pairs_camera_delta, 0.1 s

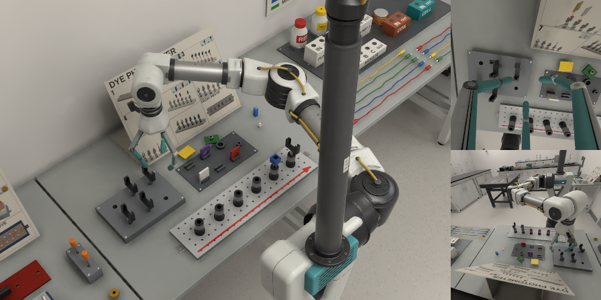R -192 30 1684, 2 67 74, 94 -27 22, 68, tips 0 -40 199, 35 20 199, -35 20 199. Base. Camera 1406, 0 -67 -75

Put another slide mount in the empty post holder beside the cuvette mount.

position x=-50 y=+10 z=-6 rotation rx=-0.2 ry=-14.1 rz=-14.3 grip=-1 thumb thumb_x=+0 thumb_y=+0 thumb_z=+0 index index_x=+0 index_y=+0 index_z=+0 middle middle_x=+0 middle_y=+0 middle_z=+0 | base forward=+0 left=+0 turn_left=+0.0
